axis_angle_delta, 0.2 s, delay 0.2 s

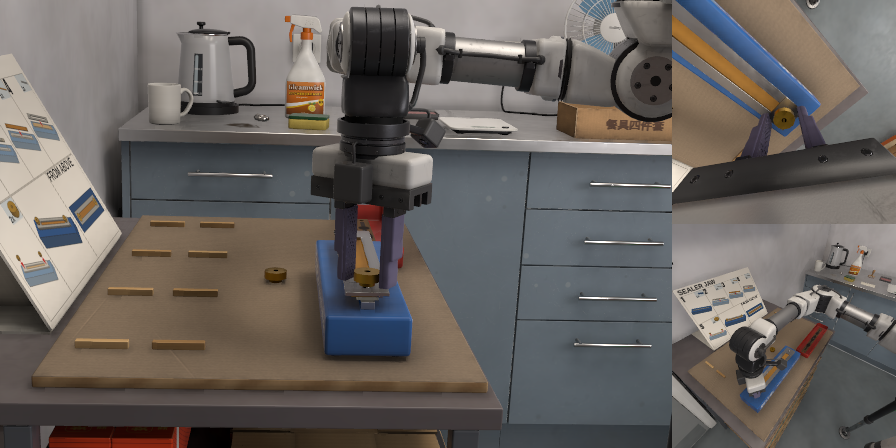R 511 429 92, 0 0 -100, -96 29 0, 37. Base. Camera 316 1296 349, 25 -94 -23, -96 -26 4

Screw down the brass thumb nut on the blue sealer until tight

position: 0.0 0.0 0.0; rotation: 0.01 0.00 1.00 1.3; gripper: 2.1
